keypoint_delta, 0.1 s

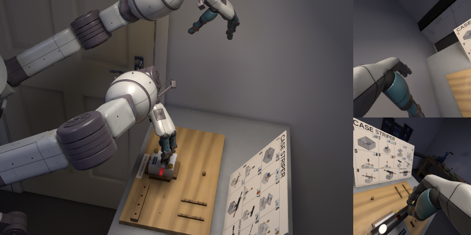R 25 991 1046, 7 99 -8, 36 -10 -93, 5, tips 21 44 153, 34 68 155, 9 70 154. L 166 680 1333, -21 93 30, -97 -15 -21, 119, tips 21 14 152, 30 -130 154, 6 -130 154. Base. Camera 1157, 4 63 78, 100 -6 0

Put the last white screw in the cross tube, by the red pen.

R500500500501500496499500504t500503500i500499500m500499500 L500500500t500500500
